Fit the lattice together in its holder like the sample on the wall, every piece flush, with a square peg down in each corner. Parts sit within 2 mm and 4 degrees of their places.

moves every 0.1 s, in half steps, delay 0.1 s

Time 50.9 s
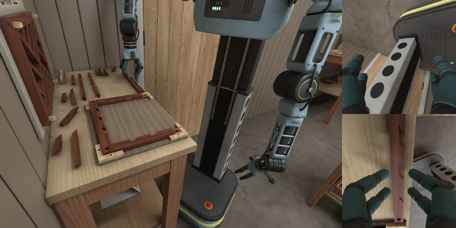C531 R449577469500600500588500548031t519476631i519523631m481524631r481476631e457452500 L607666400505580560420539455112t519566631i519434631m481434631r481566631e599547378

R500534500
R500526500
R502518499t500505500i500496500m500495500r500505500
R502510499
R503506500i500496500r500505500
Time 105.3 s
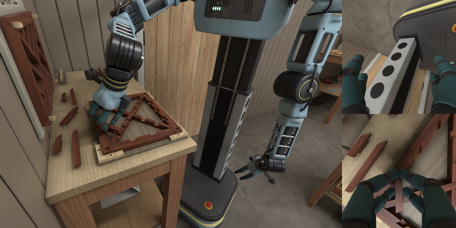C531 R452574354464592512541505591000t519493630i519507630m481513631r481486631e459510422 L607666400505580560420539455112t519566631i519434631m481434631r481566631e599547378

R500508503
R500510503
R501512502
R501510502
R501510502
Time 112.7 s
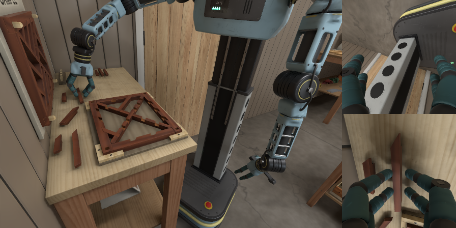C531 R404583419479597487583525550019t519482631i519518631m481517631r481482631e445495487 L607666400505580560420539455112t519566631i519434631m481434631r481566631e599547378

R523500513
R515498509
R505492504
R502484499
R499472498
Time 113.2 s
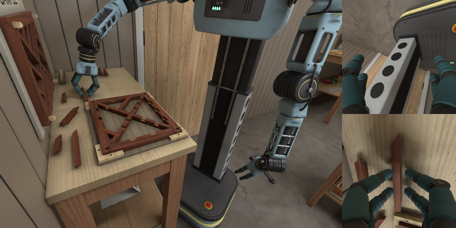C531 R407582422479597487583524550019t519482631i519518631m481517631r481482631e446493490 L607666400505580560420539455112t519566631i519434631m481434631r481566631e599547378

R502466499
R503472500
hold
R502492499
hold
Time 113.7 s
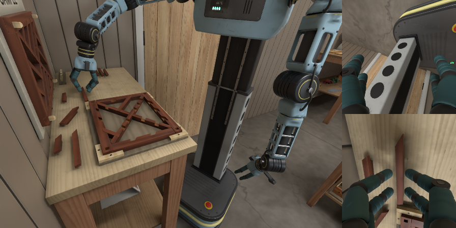C531 R407578421479597487583524550019t519482631i519518631m481517631r481482631e446491491 L607666400505580560420539455112t519566631i519434631m481434631r481566631e599547378

hold
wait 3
R504498499
hold
hold
hold
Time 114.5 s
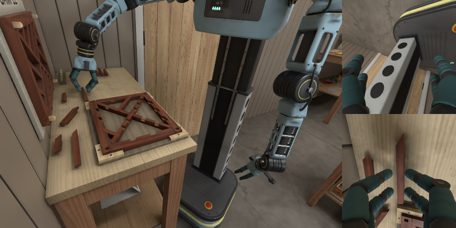C531 R407578421479597487583524550019t519482631i519518631m481517631r481482631e446491491 L607666400505580560420539455112t519566631i519434631m481434631r481566631e599547378

R502494496507500490500
R501492492514500479500
R500490487520500470500
R501492484520498467500
R501494489516498475500
hold
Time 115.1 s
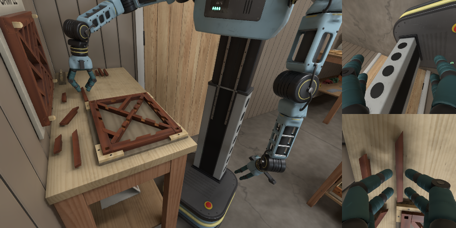C531 R407577419496600497585505552019t519482631i519518631m481517631r481482631e444496483 L607666400505580560420539455112t519566631i519434631m481434631r481566631e599547378

R504496499
hold
hold
hold
R502512499
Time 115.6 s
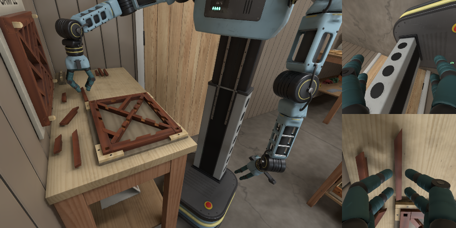C531 R407576419499600500585500552019t519482631i519518631m481517631r481482631e444497482 L607666400505580560420539455112t519566631i519434631m481434631r481566631e599547378

R502526499499500498500
R503534500
R503532500
R501526502
R501518502t500504500i500496500m500496500r500505500
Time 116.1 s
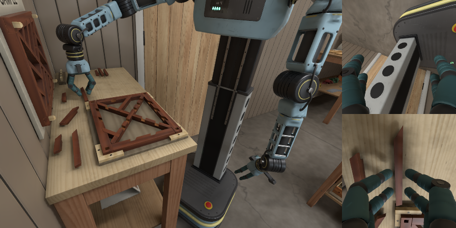C531 R407581419501600500585500552019t519482631i519518631m481517631r481482631e444499480 L607666400505580560420539455112t519566631i519434631m481434631r481566631e599547378

R503510500
R503506500t500504500i500496500m500496500
Rt500505500i500496500m500496500r500505500
Ri500495500m500501500r500499500
Rt500502500i500496499m500496499r500504499
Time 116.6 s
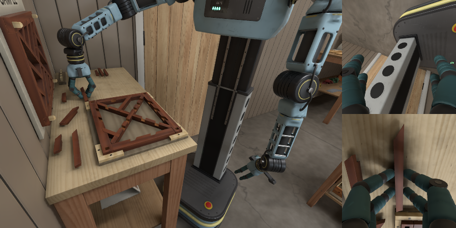C531 R407584419500600500585500552011t519487631i519514631m481514631r481487631e444500479 L607666400505580560420539455112t519566631i519434631m481434631r481566631e599547378

R503498500t500505497i500490496m500490496r500510496
R503492500t500509495i500485493m500483493r500517493
R503484500t500510495i500485493
R503472500t500509496
R503464500r500515493
R503462500
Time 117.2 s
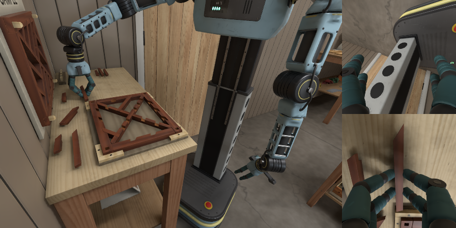C531 R407581419500600500585500553009t519488630i519512631m481513631r481488631e444499481 L607666400505580560420539455112t519566631i519434631m481434631r481566631e599547378

R503466500
R503478500
hold
hold
hold
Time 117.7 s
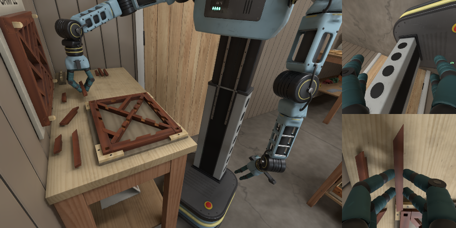C531 R407576419500600500585500553009t519488630i519512631m481513631r481488631e444497482 L607666400505580560420539455112t519566631i519434631m481434631r481566631e599547378

R516486488500494500500
R532474473500488500500
R562468442500478500500
R586472419500468500500
R606480398500460500500
R613488391500458500500
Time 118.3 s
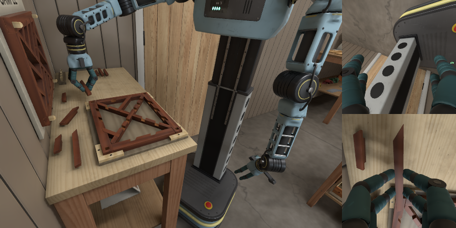C531 R415572411500600500579500561009t519488630i519512631m481513631r481488631e443498479 L607666400505580560420539455112t519566631i519434631m481434631r481566631e599547378

R617492387500458500500
R619496389499458498500e503534412
R617500390499456498500 Le500500500
R610506397499458498500
R591516415500466500500
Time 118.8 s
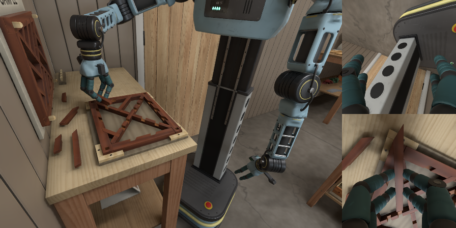C531 R440571386501600500555500584009t519488630i519512631m481513631r481488631e444507460 L607666400505580560420539455112t519566631i519434631m481434631r481566631e600547378

R566524439500476500500
R539518465497486500500
R519510485497492500500
hold
hold
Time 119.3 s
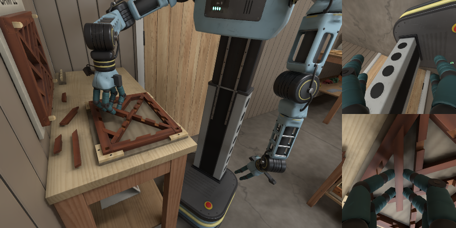C531 R451575376501600500542500591009t519488630i519512631m481513631r481488631e446510451 L607666400505580560420539455112t519566631i519434631m481434631r481566631e599547378

hold
hold
hold
R500500503
hold
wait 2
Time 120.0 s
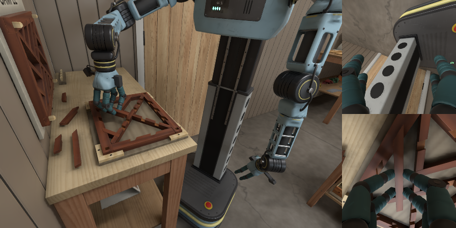C531 R451575376501600500542500591009t519488630i519512631m481513631r481488631e446510452 L607666400505580560420539455112t519566631i519434631m481434631r481566631e599547378

hold
R501504502
R501510502501502502500
R502514503
R502514503
R501514502500500500500
R501514502
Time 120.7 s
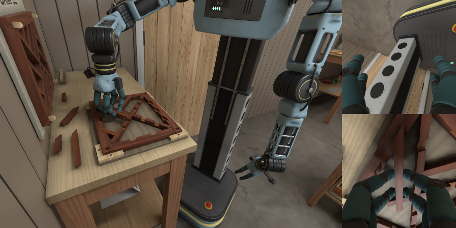C531 R451577376500600500542500591009t519488630i519512631m481513631r481488631e447511451 L607666400505580560420539455112t519566631i519434631m481434631r481566631e599547378

R503514500
R503514500
R503512500
R501512502
R501510502
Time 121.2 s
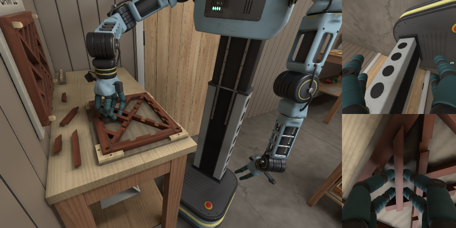C531 R451580376501600500542500591009t519488630i519512631m481513631r481488631e447512451 L607666400505580560420539455112t519566631i519434631m481434631r481566631e599547378

R501508502
Rt500508497i500485493m500484493
hold
hold
Rt500504499i500492497m500492497r500508497
Rt500501500i500501500m500501500r500501500
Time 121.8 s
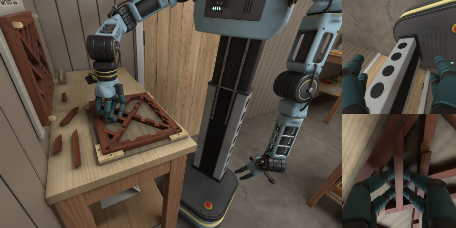C531 R451582376501600500542500591011t519487631i519514631m481514631r481487631e448512451 L607666400505580560420539455112t519566631i519434631m481434631r481566631e599547378

Rt500498500i500502500m500502500r500498500
Rt500498500i500503500m500503500r500498500
hold
Ri500501500m500501500
R501490502i500501500r500498500
R501474502t500499500m500501500
R496462511t500498500i500502500r500498500
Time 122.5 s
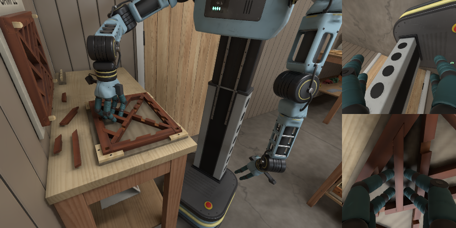C531 R451581376501600500542500591015t519485631i519516631m481516631r481485631e447512451 L607666400505580560420539455112t519566631i519434631m481434631r481566631e599547378

R488458527500504500500r500498500
R473464556500508500500m500501500
R455470593500514500500
R440478622502520499500
R430486639502522499500
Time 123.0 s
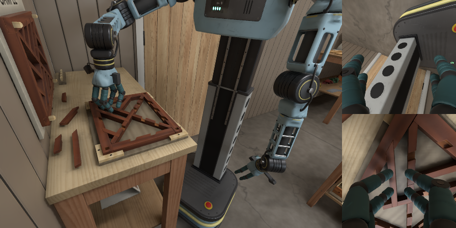C531 R447575383500600500546500589018t519483631i519517631m481517631r481483631e445508459 L607666400505580560420539455112t519566631i519434631m481434631r481566631e599547378

R427492647502522499500
R425496649502522499500
R425496649503522500500
R428496649503522500500
R428496649501524502500
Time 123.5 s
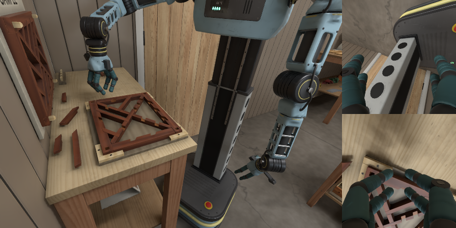C531 R432573412501600500559500581018t519483631i519518631m481517631r481482631e444495484 L607666400505580560420539455112t519566631i519434631m481434631r481566631e599547378

R427496647500524500500
R427496647500522500500
R427496647501522502500
R427496647501522502500
R425496649501522502500
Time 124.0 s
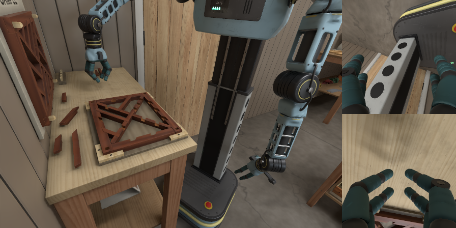C531 R416573443501600500571500570018t519483631i519518631m481517631r481482631e450478499 L607666400505580560420539455112t519566631i519434631m481434631r481566631e599547378

R425494649501522502500
R425496649501522502500
R428498646501524502500
R428504643501522502500
R438512626501520502500
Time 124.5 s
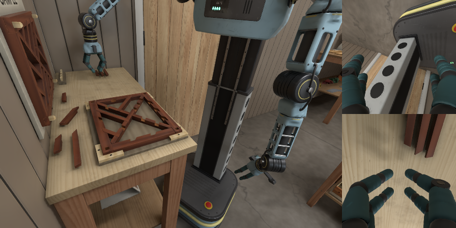C531 R399572476501600500583500556018t519483631i519518631m481517631r481482631e453471504 L607666400505580560420539455112t519566631i519434631m481434631r481566631e599547378

R452522598501516502500
R470522563
R487516533
hold
hold
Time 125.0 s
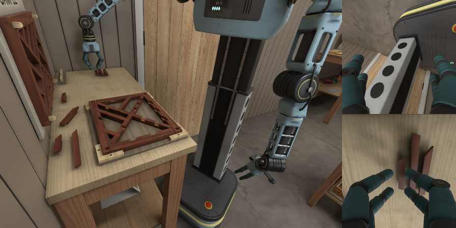C531 R391576493500600500587500549018t519483631i519518631m481517631r481482631e452476502 L607666400505580560420539455112t519566631i519434631m481434631r481566631e599547378

hold
hold
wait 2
R503498498
hold
hold
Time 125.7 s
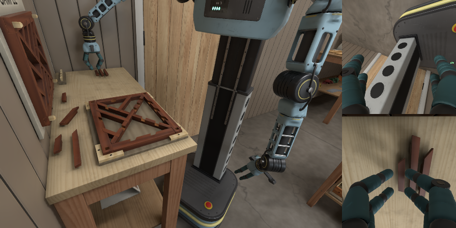C531 R391576493500600500587500549018t519483631i519518631m481517631r481482631e452476502 L607666400505580560420539455112t519566631i519434631m481434631r481566631e599547378

hold
R503512498
R503526498
R503530498
R503524498
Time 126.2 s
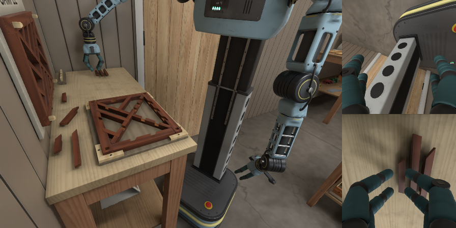C531 R391579492500600500587500549018t519483631i519518631m481517631r481482631e451477502 L607666400505580560420539455112t519566631i519434631m481434631r481566631e599547378

R502512499
R498506497
R488502491
R479500486
R471498482
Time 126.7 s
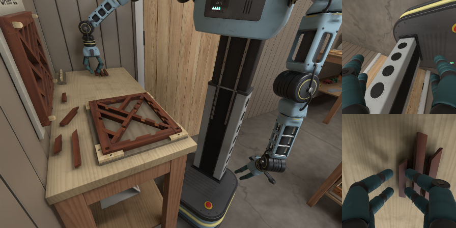C531 R389581491500600500587500549018t519483631i519518631m481517631r481482631e450481500 L607666400505580560420539455112t519566631i519434631m481434631r481566631e599547378

R467498480
R468498482
R469498483500502503500
R479498486
R488498491
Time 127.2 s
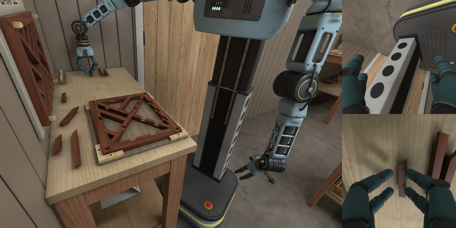C531 R383581488500600500587500549018t519483631i519518631m481517631r481482631e448486496 L607666400505580560420539455112t519566631i519434631m481434631r481566631e599547378

R499492498
R504484502
R507472502
R506466501
R503472500
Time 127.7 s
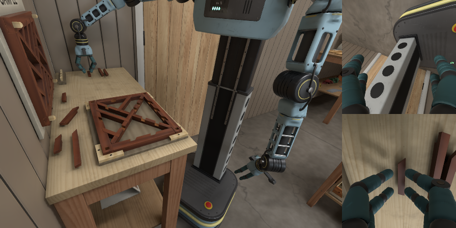C531 R382579487499600500588501548018t519483631i519518631m481517631r481482631e448486496 L607666400505580560420539455112t519566631i519434631m481434631r481566631e599547378

hold
hold
R503496500
hold
hold
R502494503508500504500
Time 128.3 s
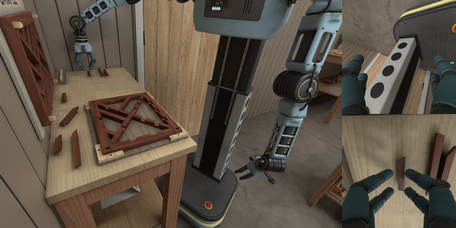C531 R382576487499600500588501548018t519483631i519518631m481517631r481482631e449483497 L607666400505580560420539455112t519566631i519434631m481434631r481566631e599547378

R502492506520500510500
R501490512536500518500
R501488514550502525500
R500490513548500526500
R499492508537500522500
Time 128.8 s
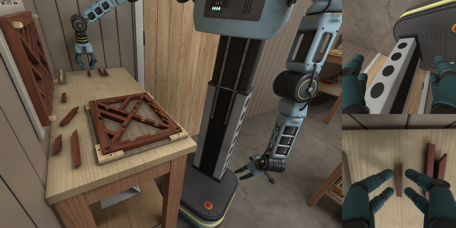C531 R382575490490597520588499548018t519483631i519518631m481517631r481482631e449481499 L607666400505580560420539455112t519566631i519434631m481434631r481566631e599547378

R499494506522500516500
hold
R502498503
hold
hold
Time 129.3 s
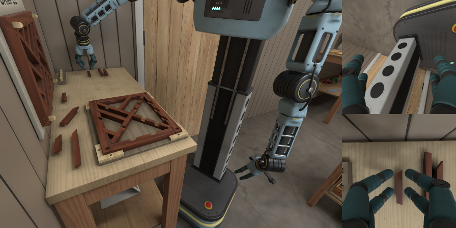C531 R381574491482593533588501548018t519483631i519518631m481517631r481482631e450480499 L607666400505580560420539455112t519566631i519434631m481434631r481566631e599547378

hold
hold
hold
R504498502
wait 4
R503512500502500499500
R502526499
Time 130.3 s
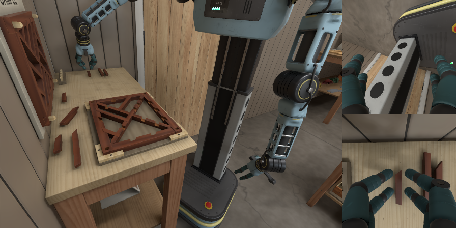C531 R382574491482593533588501548018t519483631i519518631m481517631r481482631e450480499 L607666400505580560420539455112t519566631i519434631m481434631r481566631e599547378

R502536499
R502534499
R503526500
R503518500t500504500i500496500m500495500r500505500
R503510500
